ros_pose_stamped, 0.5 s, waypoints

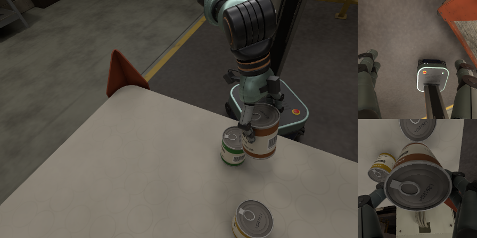R 569 -494 920, 29 17 -94, -50 86 0, 73, tips 0 -46 145, 12 47 147, -12 43 147. L 657 237 907, 0 0 -100, 0 -100 0, 126, tips 0 75 145, 12 -74 147, -12 -74 147. Camera 808 -714 1322, -62 7 -78, 25 96 -11
right_pose: {position: {x: 0.5689, y: -0.4937, z: 0.9196}, orientation: {x: -0.256, y: 0.951, z: 0.044, w: 0.167}}
right_gripper: {position: 0.0733}
right_thumb: {thumb_x: 0.0000, thumb_y: -0.0457, thumb_z: 0.1453}
right_index: {index_x: 0.0115, index_y: 0.0465, index_z: 0.1466}
right_middle: {middle_x: -0.0115, middle_y: 0.0428, middle_z: 0.1470}
left_pose: {position: {x: 0.6569, y: 0.2366, z: 0.9065}, orientation: {x: -1.000, y: 0.000, z: 0.001, w: 0.001}}
left_gripper: {position: 0.1261}
left_thumb: {thumb_x: 0.0000, thumb_y: 0.0752, thumb_z: 0.1454}
left_index: {index_x: 0.0115, index_y: -0.0741, index_z: 0.1465}
left_middle: {middle_x: -0.0115, middle_y: -0.0741, middle_z: 0.1465}

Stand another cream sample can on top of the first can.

right_pose: {position: {x: 0.5109, y: -0.5202, z: 0.9097}, orientation: {x: -0.257, y: 0.951, z: 0.046, w: 0.167}}
right_gripper: {position: 0.0587}
right_thumb: {thumb_x: 0.0000, thumb_y: -0.0115, thumb_z: 0.1384}
right_index: {index_x: 0.0115, index_y: 0.0175, index_z: 0.1426}
right_middle: {middle_x: -0.0115, middle_y: 0.0188, middle_z: 0.1430}
left_pose: {position: {x: 0.6564, y: 0.2373, z: 0.9065}, orientation: {x: -1.000, y: 0.000, z: 0.001, w: 0.001}}
